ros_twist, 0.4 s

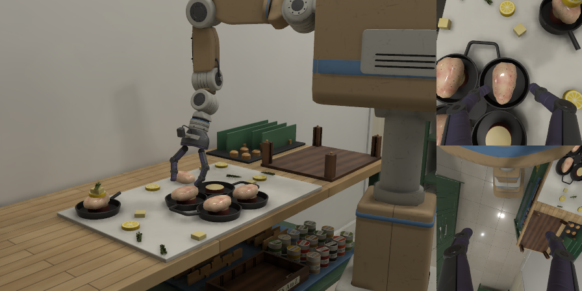R 283 29 536, 0 0 -100, 0 100 0, 126, tips 0 -74 146, 0 74 147. L -80 586 82, -41 6 -91, 14 99 0, 68, tips 0 43 146, 0 -42 147. Base. Camera -1359 -126 544, 88 42 -24, 43 -90 0

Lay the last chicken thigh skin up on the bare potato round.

right_twist: {linear: {x: 0.001, y: 0.001, z: 0.000}, angular: {x: 0.00, y: 0.00, z: 0.00}}
right_gripper: {position: 0.126}
right_thumb: {thumb_x: 0.000, thumb_y: 0.000, thumb_z: 0.000}
right_index: {index_x: 0.000, index_y: 0.000, index_z: 0.000}
left_twist: {linear: {x: 0.180, y: 0.111, z: 0.015}, angular: {x: 0.09, y: -0.44, z: 1.48}}
left_gripper: {position: 0.071}
left_thumb: {thumb_x: 0.000, thumb_y: 0.000, thumb_z: 0.000}
left_index: {index_x: 0.000, index_y: 0.000, index_z: 0.000}
cmd_vel: {linear: {x: 0.000, y: 0.000}, angular: {z: 0.000}}
